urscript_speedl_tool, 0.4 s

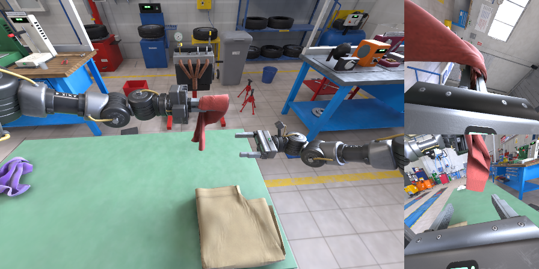R 149 452 397, -100 0 -2, -2 1 100, 88. L 29 267 393, 100 0 -1, 0 -100 7, 7. Base. Head 0 45. Camera 1507, 0 71 71, 100 0 0

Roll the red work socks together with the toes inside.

speedl(in_tool([0.009, 0.011, 0.038, 0.33, 0.00, 0.00]), a=5) # right
rq_move(51) # right
speedl(in_tool([-0.032, -0.002, -0.001, 0.04, -0.31, -0.04]), a=5) # left
rq_move(244) # left
set_base([0.000, 0.000, 0.000])
set_head([0.00, 0.00])
